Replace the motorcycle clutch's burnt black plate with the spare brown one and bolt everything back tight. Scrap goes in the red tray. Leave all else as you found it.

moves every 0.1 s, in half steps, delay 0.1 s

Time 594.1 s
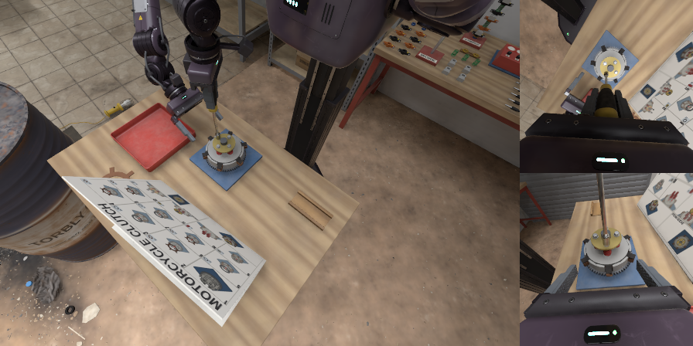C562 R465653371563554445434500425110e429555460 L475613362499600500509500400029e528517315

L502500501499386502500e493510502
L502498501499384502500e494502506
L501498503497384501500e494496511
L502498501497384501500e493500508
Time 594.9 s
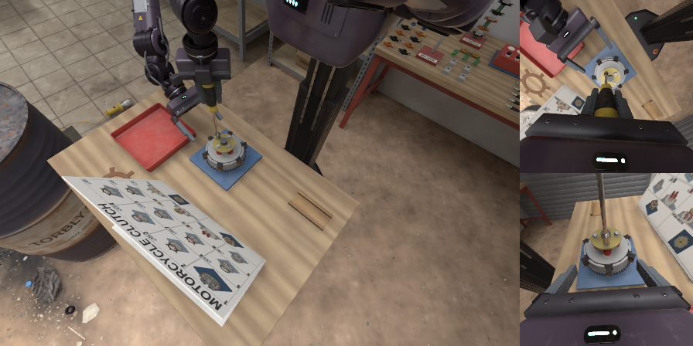C562 R465653371564554445434500425110e429555460 L474613362501600500596500528029e527519316

L501498498498386499500e496500505
L501498496498384499500e497500503
L503498497498384499500
L505498497497394501500
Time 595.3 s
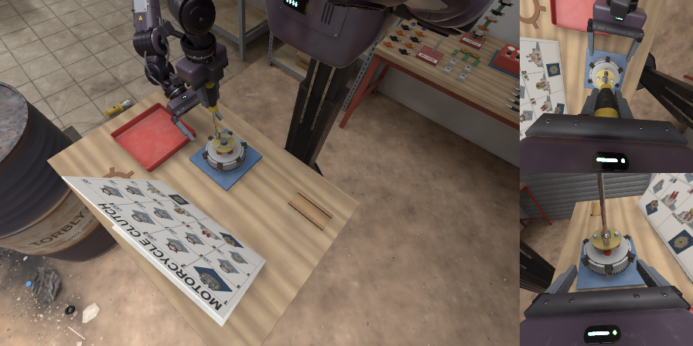C562 R465653371563554445434500425110e429555460 L474613362501600500540499592029e526520315

L505490497499442502500
L503484499500498500500
L504486501498554499500
L505494504498594499500
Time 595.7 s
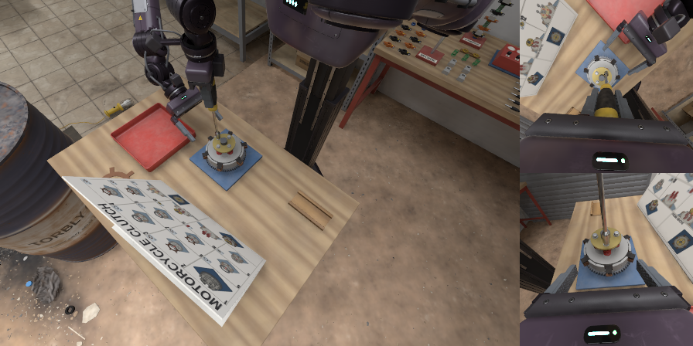C562 R465653371563554445434500425110e429555460 L474611361501600501508499600029e527521314

L505498504500612500500e501472517
L503498503500614500500
L504498501499614502500e504466520
L506498502499614502500
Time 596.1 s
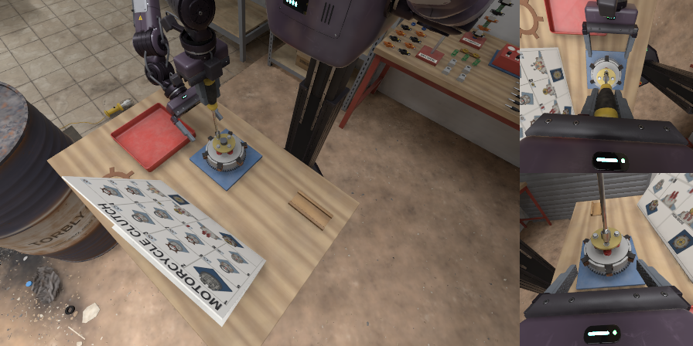C562 R465653371564554445434500425110e429555460 L474611362501600499576500565029e527515317

L506498500500614500500
L506498500500614500500e507466523
L504498499500614500500
L506498500499614502500
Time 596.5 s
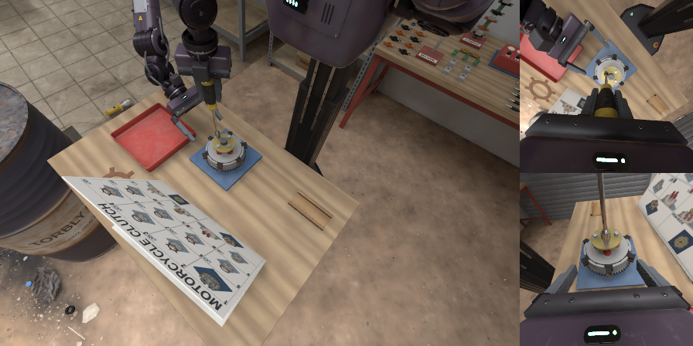C562 R465653371563554445434500425110e429555460 L474611362500600499599500484029e529508321

L504498499499614502500e509470526
L505498497500616500500
L504498499500616500500
L503498499499614502500e507472532
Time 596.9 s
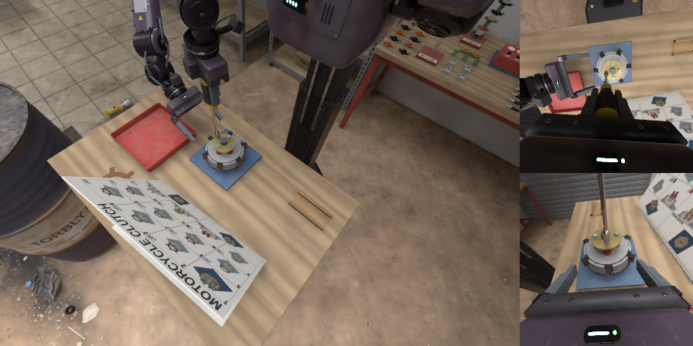C562 R465653371563554445434500425110e429555460 L475611362499600500541500409029e531500328

L503498497499614502500
L505498497500614500500e501488517
L503498499500614500500e497502501
L501498498500614500500e496504501
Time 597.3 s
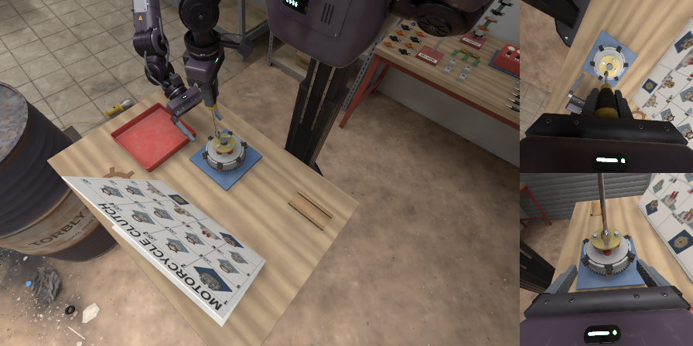C562 R465653371563554445434500425110e429555460 L475611361498600500466500406029e533496332

L501498498500614500500e496502505
L502498501500614500500e495502503
L502498501499614502500e494506498
L502498501499614502500e496506501
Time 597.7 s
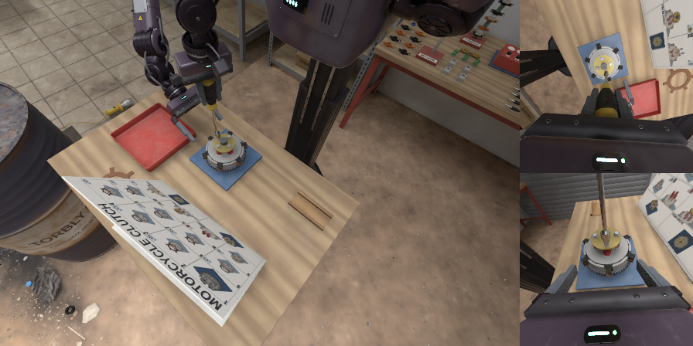C562 R465653371563554445434500425110e429555460 L474611361499600502406500465029e532496332

L502498501500614500500e494508500
L502500501500606500500e491512495
L502502501500566500500
L503504499500524500500e492508499
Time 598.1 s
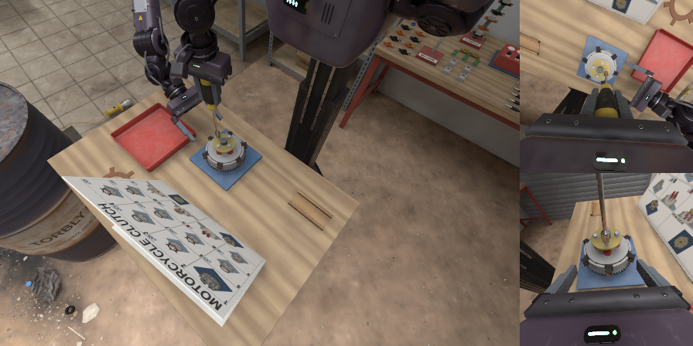C562 R465653371563554445434500425110e429555460 L474611361500600502415499552029e532497331

L504504501
L504506501
hold
hold
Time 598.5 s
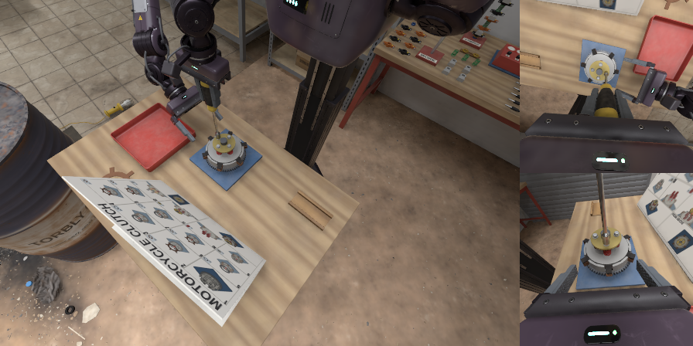C562 R465653371563554445434500425110e429555460 L474613361500600502417499556029e531498331

hold
L504498499500452500500
L506498500500402500500
L506498500500386500500
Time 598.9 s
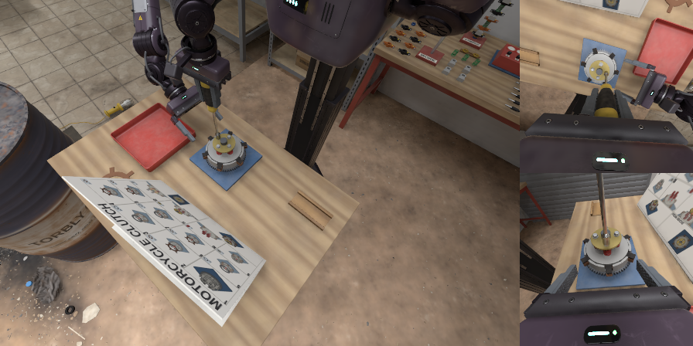C562 R465653371563554445434500425110e429555460 L474613361500600502406499533029e531501327

L506500500500384500500
L504500499502384501500
L506500500502384501500
L504498501500384500500
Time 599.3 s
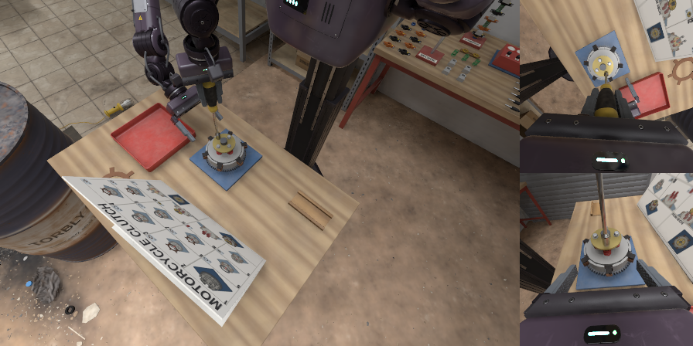C562 R465653371563554445434500425110e429555460 L474613361499600501409499459029e530506322

L504498501500384500500
L504498501500384500500
L504498501500384500500e491530489
L503498503500384500500
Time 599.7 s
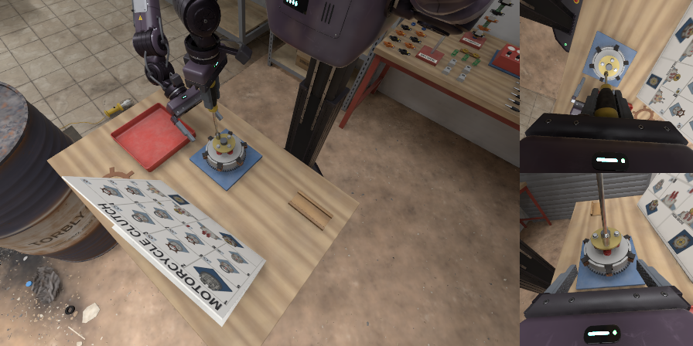C562 R465653371563554445434500425110e429555460 L475613361499600500485500401029e528515316

L503498503499384502500
L501498503499384502500e492510504
L502498501500384500500e495498509
L502498501500384500500e495498509
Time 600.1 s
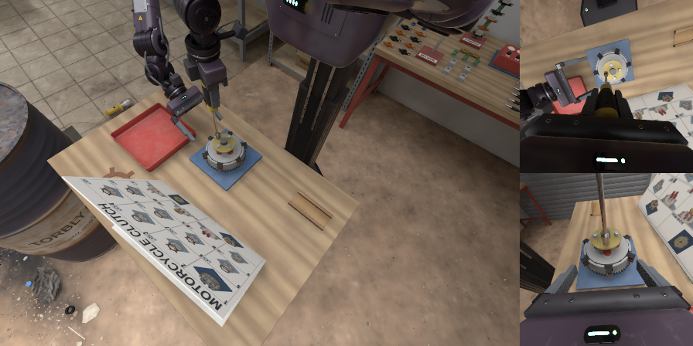C562 R465653371563554445434500425110e429555460 L475613362499600500559500419029e527519315

L502498501498384499500e494496511
L500498500498384499500e493500510
L502498501497384501500e495496509
L503498499497384501500e494504504
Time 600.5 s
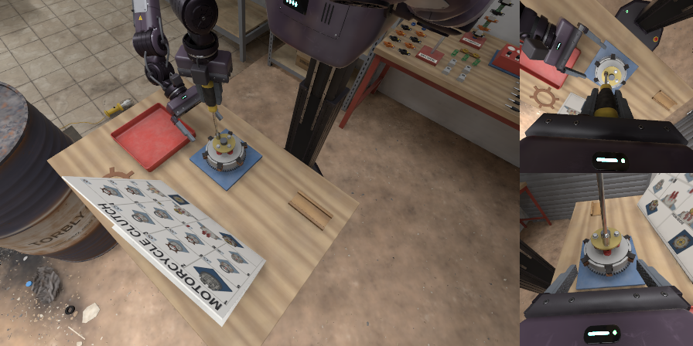C562 R465653371563554445434500425110e429555460 L474613362500600500600500494029e527518316

L501498498498384499500e496500505
L501498496500384500500e497502503
L503498497498384499500e499498502
L503498497498384499500
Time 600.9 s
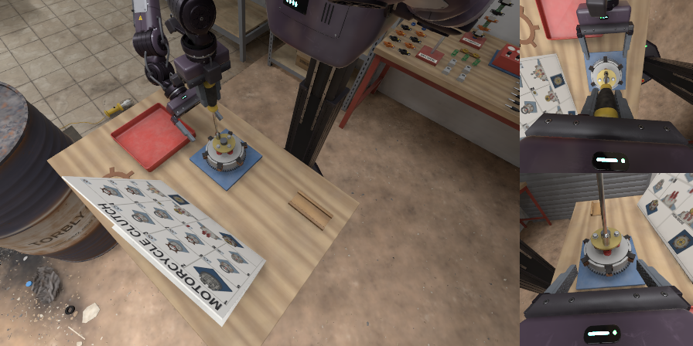C562 R465653371563554445434500425110e429555460 L474613362501600500560499580029e527519315

L503498497498392499500
L504490499498440499500
L504484499500498500500
L504486499500556500500
